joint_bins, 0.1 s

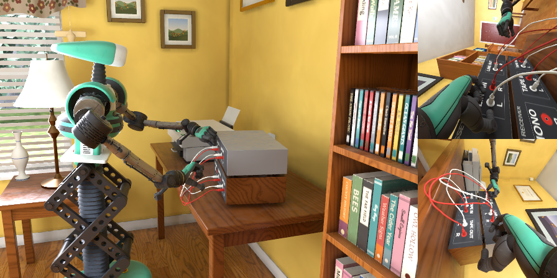R joints 77 83 -116 108 -130 -37 145, 475 -256 891, 87 21 -45, 1 89 45, 25, tips 16 19 106, 16 75 108, 7 43 74, -10 40 66, -21 39 59. L joints 37 49 -45 103 -74 21 85, 570 80 956, 75 -33 -57, 4 89 -46, 26, tips 16 -18 106, 16 -75 108, 7 -43 74, -10 -40 66, -21 -40 58. Torso joints 275. Base. Camera 315 -1656 1380, 12 97 -22, 99 -12 0

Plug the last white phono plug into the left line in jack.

128 128 128 128 128 128 128 66 128 128 128 128 128 128 128 128 128 128 128 128 128 128 128 131 140 125 138 122 124 142 69 128 128 128 128 128 128 128 128 128 128 128 128 128 128 128 128 128 128 128
